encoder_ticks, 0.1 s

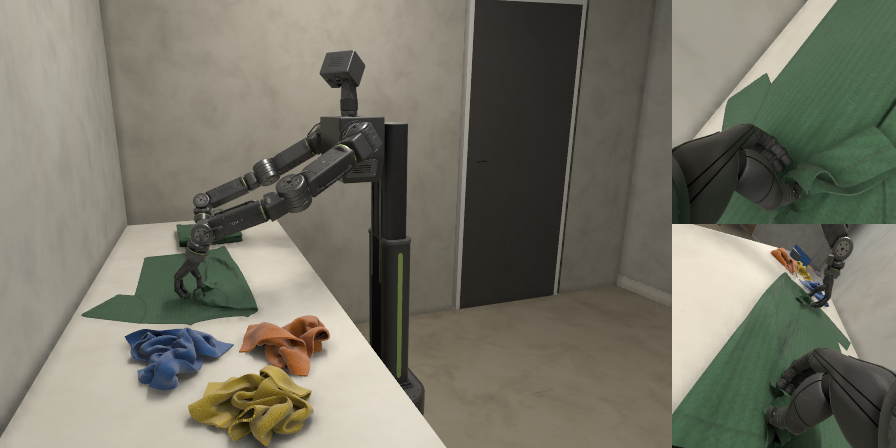R joints 56 20 -57 26 98 -67 -93, 602 -205 824, 0 0 -100, 17 98 0, 22, tips 12 22 105, 18 57 105, 3 57 105, -11 57 102, -23 58 92. L joints 59 22 -67 35 65 -49 -1, 652 250 827, -24 5 -97, -95 20 24, 22, tips 12 -22 104, 18 -56 105, 4 -57 105, -10 -57 102, -24 -58 92. Torso joints 810. Base. Camera 606 1675 1372, -27 -93 -24, -96 29 -2
2685,2271,1403,2341,3160,1290,993,22,12,22,105,18,57,105,3,57,105,-11,57,102,-23,58,92,2714,2296,1286,2443,2792,1493,2034,22,12,-22,104,18,-56,105,4,-57,105,-10,-57,102,-24,-58,92,810,0,0,2048

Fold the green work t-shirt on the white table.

2688,2273,1406,2332,3161,1284,983,30,12,17,105,17,62,105,3,62,105,-11,62,102,-23,64,92,2718,2286,1291,2424,2792,1516,2022,30,12,-17,104,18,-61,105,4,-62,105,-10,-62,102,-23,-64,92,810,0,0,2048
